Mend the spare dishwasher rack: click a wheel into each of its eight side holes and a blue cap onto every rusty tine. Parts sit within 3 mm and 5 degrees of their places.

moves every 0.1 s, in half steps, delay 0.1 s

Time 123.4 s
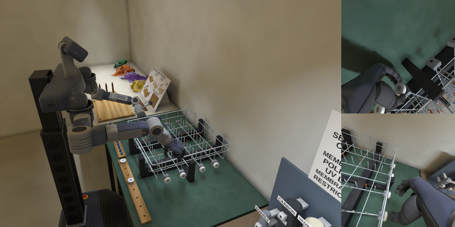C528 R503690493486597520598512513046t515517624i524577626m506577625r490540566l479539560e412634448 L463728623538501408484402492028t515475624i524433625m506432625r490457556l478458551e362690682

hold
hold
L499500499t500493499i500504500m500504499
Lt500501500i500501500m500501500
Lt500501500i500498500m500498500
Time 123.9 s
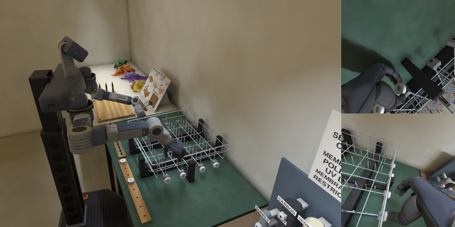C528 R503690493486597520598512513046t515517624i524577626m506577625r490540566l479539560e412634448 L463728623538501408484402492029t515476624i524433625m506432625r490457556l478458551e362690682

Lt500502500i500497500m500497500
L499498501t500503500i500496500m500496500
L496498504t500507500i500493500m500493500r500501502l500501501
L492498512t500506500r500504504l501502505
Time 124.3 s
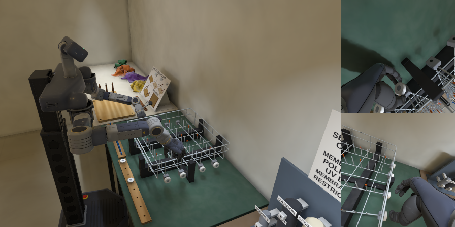C528 R503690493486597520598512513046t515517624i524577626m506577625r490540566l479539560e412634448 L463728623538501408484402493034t515478624i524430625m506429625r490457556l478458551e362690682

L488494519i500495500r500501505l500501503
L488484519499498499500r500501503l501501505e487488507
L488474511r499499504l501501504
L491470503500498500500
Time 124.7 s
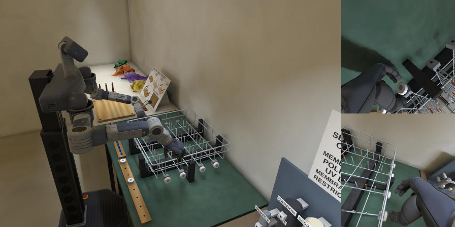C528 R503690493486597520598512513046t515517624i524577626m506577625r490540566l479539560e412634448 L461725626539500408484402493046t515484624i524423625m506423625r490459561l478460556e359688683

L493470496r500500503l500501502
L497480491r500500502l500500501
L502492487l500500501
L504496480r500500502
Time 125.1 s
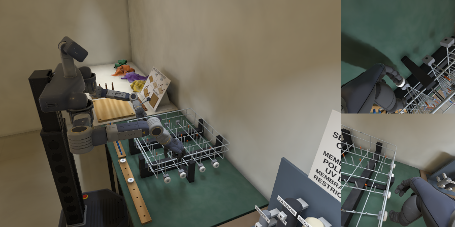C528 R503690493486597520598512513046t515517624i524577626m506577625r490540566l479539560e412634448 L461720625540501408484402493046t515484624i524423625m506423625r490459564l478461559e358686684

L505494468r500501501
L507492455m500499501r500501501
L507490446
L507490446i500499501m500498502
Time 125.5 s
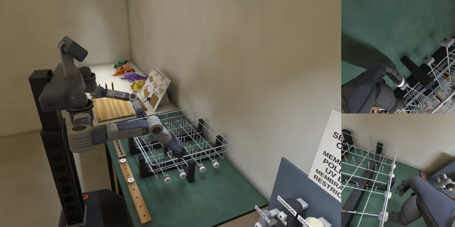C528 R502689495486597519598511513046t515517624i524577626m506577625r490540566l479539560e412634448 L461720625541503409485402490046t515484624i524423625m506424624r490460566l478461559e359686685

hold
hold
L499496482m501497503
L490496515490508495500i500498502e482514489
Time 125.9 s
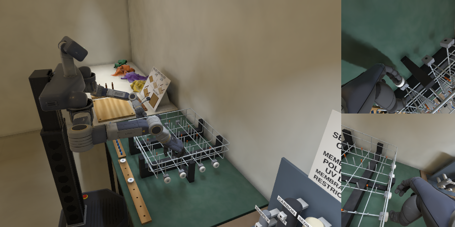C528 R502689495486597519598511513046t515517624i524577626m506577625r490540566l479539560e412634448 L461720624542505410486402488045t515484624i524423624m506424624r490460566l478461559e360685686

L476482536496510490500e469502496
L461460552505516485500i500501500
L447438549512528478500i500501499m499501499
L442424535518538469500m499502499
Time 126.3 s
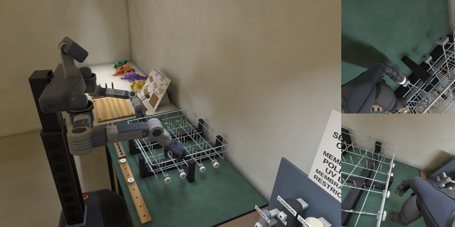C528 R503690492486597520598512513046t515517624i524577626m506577625r490540566l479539560e412634448 L457716630534503406479403490048t515484624i524422626m507421627r490460566l478461559e355684685

L446420518521542464500
L450422503523544463500e485468511
L455426487524544464500
L460432472524544464500
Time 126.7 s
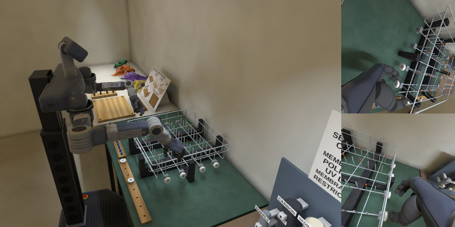C528 R502690493486597519598512513046t515517624i524577626m506577625r490540566l479539560e412634448 L444699635507513401451414486047t515484624i524423625m506423626r490460566l478461559e348677687

L468442448524544464500
L474452426524542464500
L482464402522542465500e550484516
L488474382522542465500e577480518
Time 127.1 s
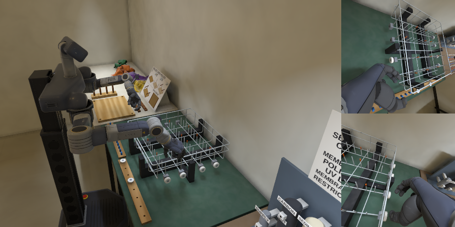C528 R503690493486597519598512513046t515517624i524577626m506577625r490540566l479539560e412634448 L435687625481533408426434492047t515484624i524423625m506423626r490460566l478461559e351673690

L494484371519538468500e603478513
L499492367517534471500e623472506
L503498369516530474500e640464492
L506502369515526475500e654460471
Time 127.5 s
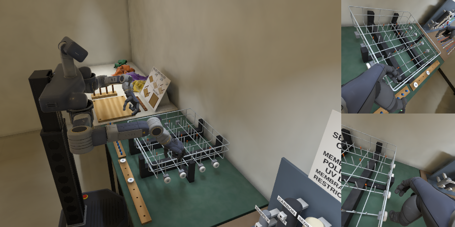C528 R503690493486597519598512513046t515517624i524577626m506577625r490540566l479539560e412634448 L433684598465554423411454508047t515484624i524422625m506423626r490460566l478461559e373667693

L507506367512524478500e657460449
L510510367512522481500e657460422
L512514369513522479500e646464399
L512516369513522479500e628470386
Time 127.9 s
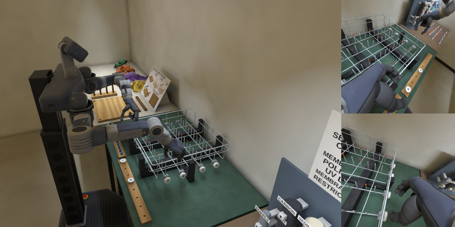C528 R503690493486597519598512513046t515517624i524577626m506577625r490540566l479539560e412634448 L435686569461568438408468522047t515484624i524422625m506423626r490460566l478461559e408658681

L512518369513522479500e609472374
L511520372514524476500e588472363
L513526373515526475500e567482358
L513532373516528474500e549488353
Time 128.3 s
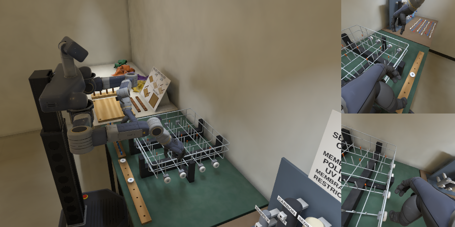C528 R503690493486597520598512513046t515517624i524577626m506577625r490540566l479539560e412634448 L437691536464582456410482540047t515484624i524422625m506423626r490460566l478461559e436650645

L513542376518530472500e532488355
L514554386519532468500e515494358
L514570407521536467500e501502378
L515588431522538465500e492516401
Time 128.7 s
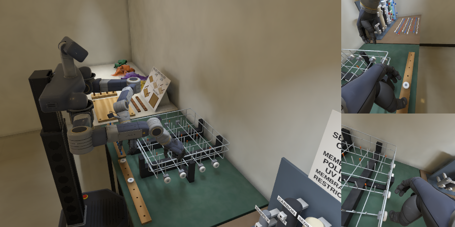C528 R503690493486597520598512513046t515517624i524577626m506577625r490540566l479539560e412634448 L439700513472592474419492558047t515484624i524422625m506423626r490460566l478461559e440648621

L517602457521538464500e487528419
L518606475521536467500e485532437
L517592492515526475500e489530461
L515570502509516483500
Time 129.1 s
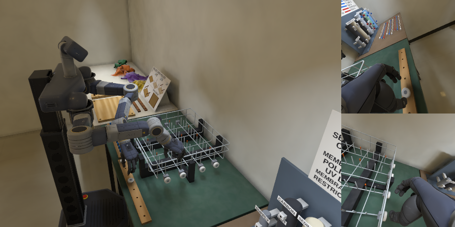C528 R503690493486597519598512513046t515517624i524577626m506577625r490540566l479539560e412634448 L443721502492600495439499579047t515484624i524422625m506423626r490460566l478461559e437653602

L513538505505508490500
hold
hold
hold
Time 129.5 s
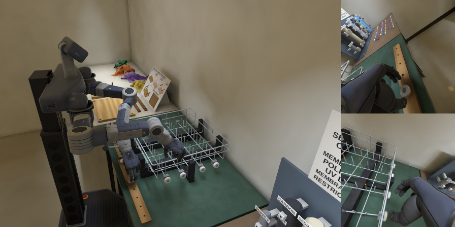C528 R503690493486597520598512513046t515517624i524577626m506577625r490540566l479539560e412634448 L446730502500600500445500584047t515484624i524422625m506423626r490460566l478461559e436657600

hold
hold
L497510503
L497522503t500496500i500504500m500505499
L497526503t500495500i500505500m500506499
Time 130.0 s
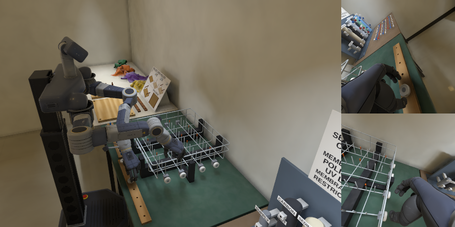C528 R503690493486597520598512513046t515517624i524577626m506577625r490540566l479539560e412634448 L446732502500600500445500584047t515484624i524423625m506423626r490460566l478461559e436657600

L499524501i500505500
L499520501t500496500i500505500m500504500
L499514501t500496500i500505500m500504500
Lt500496500i500505500m500504500
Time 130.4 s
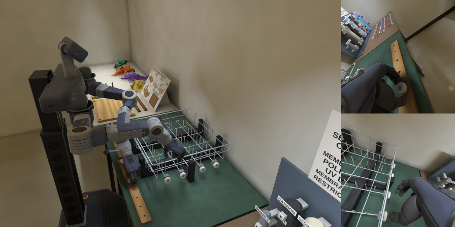C528 R503690493486597520598512513046t515517624i524577626m506577625r490540566l479539560e412634448 L446737502500600500445500584035t515479624i524429625m506429625r490460566l478461559e435661599

Lt500496500i500505500m500504500
Lt500501500i500499500m500504500
Lt501497500i500501500m501500500
Lt501490498i499504499m500502499r500500499l501500499
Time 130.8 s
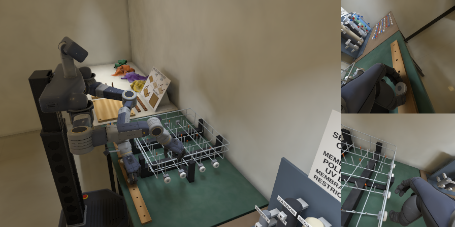C528 R503690493486597520598512513046t515517624i524577626m506577625r490540566l479539560e412634448 L446738502500600500445500584031t515478625i524431626m506433625r490460566l478461559e435661599

L496496501t501484496i499507498m500504498r500500497l501500497
L496482501t501488497
L494462503499498501500m500506498r500500497e505476506
L494440505497494506500i499507499r500500497l501500498e508466509
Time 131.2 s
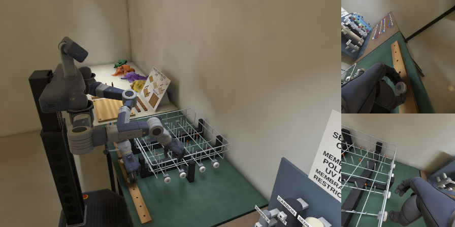C528 R503690493486597520598512513046t515517624i524577626m506577625r490540566l479539560e412634448 L446735502500600500445500583028t515475624i524432625m506432625r490460563l479461557e436661599

L493422510494488511500t501488498i499507499l501500498e511464523
L490406515488478517500r500500497l500500498e512466533
L486394524482470525500t501487497i499508498l500500498e512468549
L486396541481464532500t501486497m500506498r500499497l500500498e512472565
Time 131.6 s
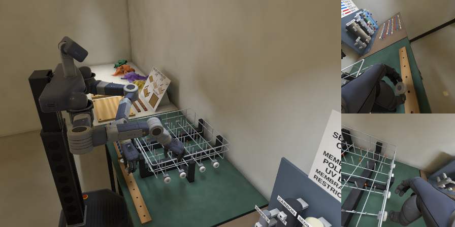C528 R503690493486597520598512513046t515517624i524577626m506577625r490540566l479539560e412634448 L443714505488599489432499573028t515476624i524432626m506433625r490460560l479461554e439651608

L488408560478460535500t501484496i499509498m500507498l500499498e509480580
L493424586478460535500r500499498l500499498e502494608
L496440610479462533500r500499498e491504634
L499456624479466530500t502484496l500499499e475508641
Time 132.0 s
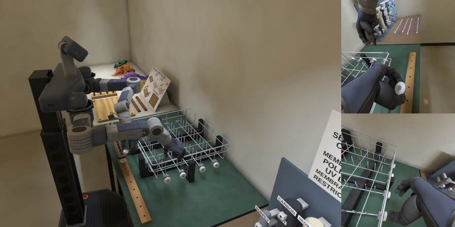C528 R503690493486597520598512513046t515517624i524577626m506577625r490540566l479539560e412634448 L441697518471591470416491554028t514475624i524433626m507433625r490459557l478460552e440648624

L498466630482468528500
L500470632485472525500r499498499l500499499
L501478630486474524500e425526633
L503482632485476522500e407522626
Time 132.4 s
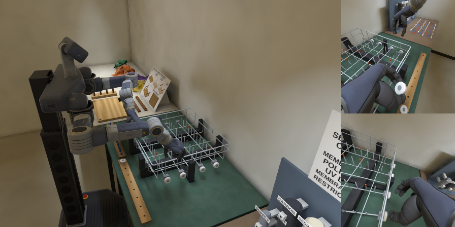C528 R503690493486597520598512513046t515517624i524577626m506577625r490540566l479539560e412634448 L442689546464579451408480534028t515475624i524433626m507433625r490458556l478459551e431652656

L501484633485476522500
L504486633487478521500
L504488633488478519500e377534576
L505490632487478521500e376530561
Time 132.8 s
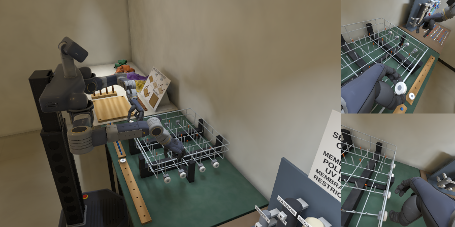C528 R503690493486597520598512513046t515517624i524577626m506577625r490540566l479539560e412634448 L443686575463567436407468520028t515475624i524433626m507433625r490457556l478458551e408658681

L507494633487478521500e381532543
L510498633485476522500e390534526
L514502632484472523500e402530515
L518508634484470526500e423524506
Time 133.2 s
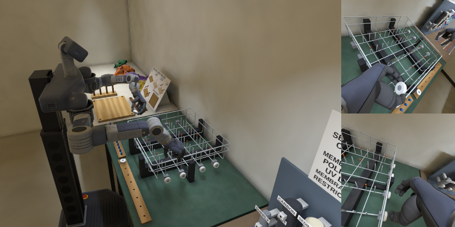C528 R503690493486597520598511513046t515517624i524577626m506577625r490540566l479539560e412634448 L446684603466554422411454507028t515475624i524433626m507433625r490457556l478458551e381665692

L521514631482468528500e441518501
L528524624479464530500e462514497
L534536616478462532500e480512496
L540550599478460535500
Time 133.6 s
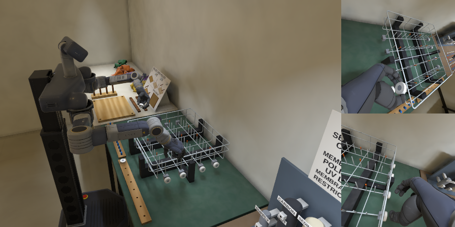C528 R503690493486597520598511513046t515517624i524577626m506577625r490540566l479539560e412634448 L452687631479534408424435493028t515475624i524433626m507433625r490457556l478458551e367670692

L547560579476458536500
L555572553476458536500
L560582532478458535500e533524488
L563586518478458535500e539524486
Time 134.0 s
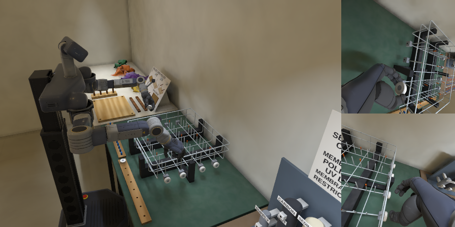C528 R503690493486597519598512513046t515517624i524577626m506577625r490540566l479539560e412634448 L465701647503514401448415487028t515475624i524433626m507433625r490457556l478458551e369675690

L566588509478458535500e546530482
L564586498481460532500e549530479
L558578486483466529500
L546558476488476519500
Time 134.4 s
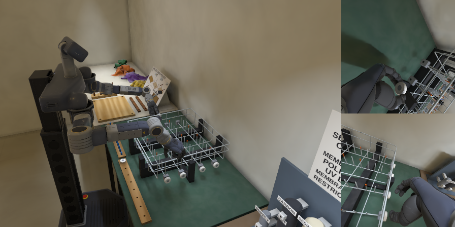C528 R503690493486597519598512513046t515517624i524577626m506577625r490540566l479539560e412634448 L481720648531502405476403490028t515475624i524433626m507433625r490457556l478458551e378681686

L531538471494486511500t503484496m499508497
L515516481498494504500
hold
L497498500
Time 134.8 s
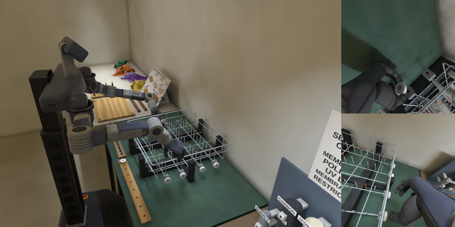C528 R503690493486597520598512513046t515517624i524577626m506577625r490540566l479539560e412634448 L487728643540500408484402493028t516475624i524432626m506433625r490457556l478458551e385685683

hold
L499498499
L503498489500498500500
L506500478500496500500
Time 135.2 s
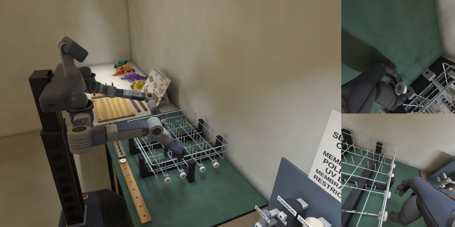C528 R503690493486597519598512513046t515517624i524577626m506577625r490540566l479539560e412634448 L487727643540500408484402493028t516475624i524432626m506433625r490457556l478458551e384685683

L505500473
L507498475500498500500
L506500480
L505500485
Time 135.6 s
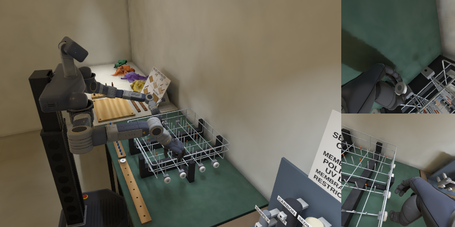C528 R503690493486597520598512513046t515517624i524577626m506577625r490540566l479539560e412634448 L489728637542500409484402492028t516475624i524432626m506433625r490457556l478458551e385686682

L503498486e508494500
L503498489t500484496m500507498
L500498494
hold
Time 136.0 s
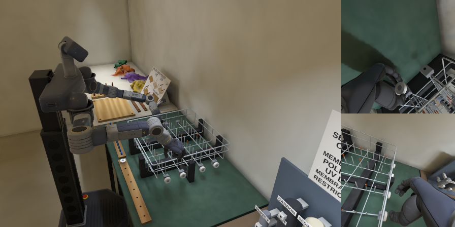C528 R503690493486597519598512513046t515517624i524577626m506577625r490540566l479539560e412634448 L490728635542501409484402492028t515475624i524432626m506433625r490457556l478458551e387685682

hold
L499498499t501488497i499507498m500506498
Lt500496499i500502499m500502499
L499498499t500501500i500499500m500499500
Lt500502500i500498500m500498500
L497498500t500503500i500497500m500497500
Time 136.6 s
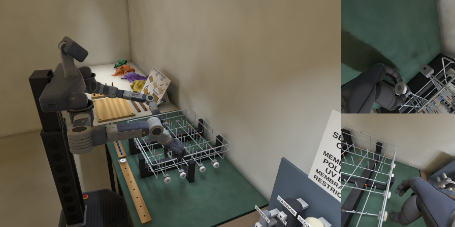C528 R503690493486597520598512513046t515517624i524577626m506577625r490540566l479539560e412634448 L490728634542501409484402492030t515476624i524431625m506432625r490457556l478458551e387685682

L496498504t500504500i500496500m500496500
L491498514t500507500i500492500m500492500r500502504l500501504
L489494521t500505500r500501504l500501503
L489484518500502500500i499496500r500502507l501502506
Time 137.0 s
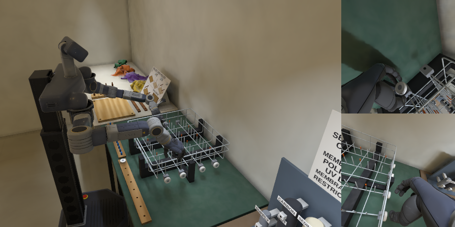C528 R503690493486597520598512513046t515517624i524577626m506577625r490540566l479539560e412634448 L490728636542500409484402492039t514481624i524426626m506427625r490458556l478459551e386685682

L491472514r500500504l500500503
L493468507500502500500r500500504l500499503
L494470500499502499500r500500502l500500502
L497480491r500500502
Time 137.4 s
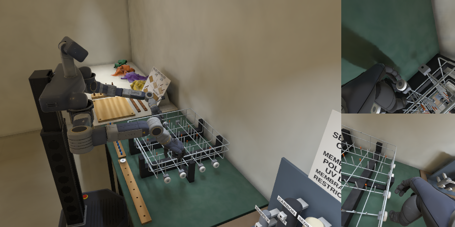C528 R503690493486597520598512513046t515517624i524577626m506577625r490540566l479539560e412634448 L488723639541501409484401492046t514484624i523422626m506423625r490459563l478460557e385683684

L502490487
L504496477r500500501l501500501
L505494465r500501501l501500501e513494499
L507492452
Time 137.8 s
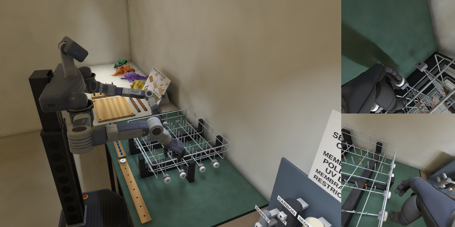C528 R503689494486597519598511513046t515517624i524577626m506577625r490540566l479539560e412634448 L488720637541501409484402492046t514484624i523423625m506423625r490459565l478460559e385682684

L509492442i501500500r500501501l500501501
L509492442
Lm501499502
Lm500498503
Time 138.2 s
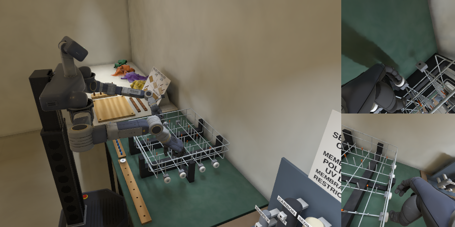C528 R502689495486597519598511513046t515517624i524577626m506577625r490540566l479539560e412634448 L489720636543503410485402489046t514484624i524423624m506424623r490460566l478461560e385680685

Lm500498503l501500500
Li500500501
L505492449i500500502m500498504
L499494479m500497504
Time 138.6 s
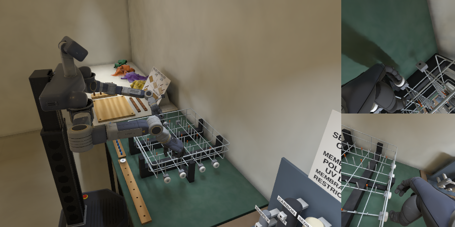C528 R502689495486597519598511513046t515517624i524577626m506577625r490540566l479539560e412634448 L489720636543504410486402488046t514484624i524423624m507424623r490460566l479461560e385680685

L491494511492508497500
L473480533497512491500e480502505
L453460547503516486500e463490516
L435438544512526475500i500500499m500501498e454480521
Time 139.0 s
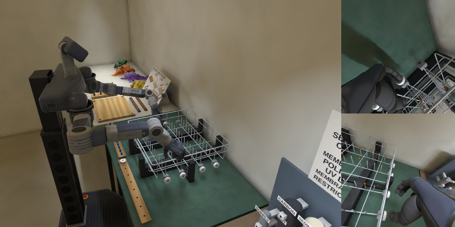C528 R503690492486597520599512513046t515517624i524577626m506577625r490540566l479539560e411634448 L487718639537502407483402491047t514484624i524423626m507421627r490460566l479461560e384680685

L424424527518538467500m500502498e451474521
L423418509524544464500
L427420495525546463500
L430424481524546464500
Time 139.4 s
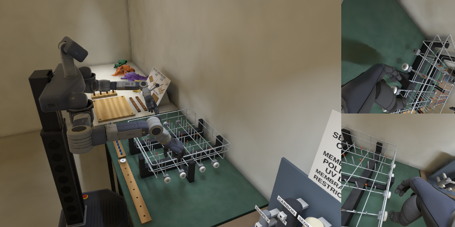C528 R502689494486597519598511513046t515517624i524577626m506577625r490540566l479539560e412634448 L470703646514509401458410485046t514484624i524423625m507422626r490460566l479461560e372675690

L433432467524544464500e473476509
L435442448524544461500e477478508
L437452433524546461500
L441464413524546464500
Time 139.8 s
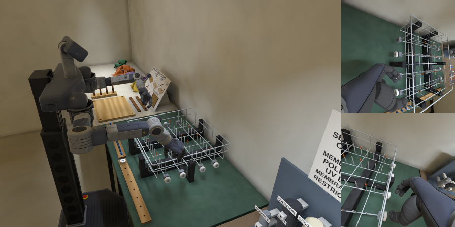C528 R503690493486597519598512513046t515517624i524577626m506577625r490540566l479539560e412634448 L454689639486529405430429489046t514484624i524423625m507422625r490460566l479461560e365670692

L444476396524544464500
L449486384524542464500e528490501
L452496375521540467500e545484502
L456504368521538470500
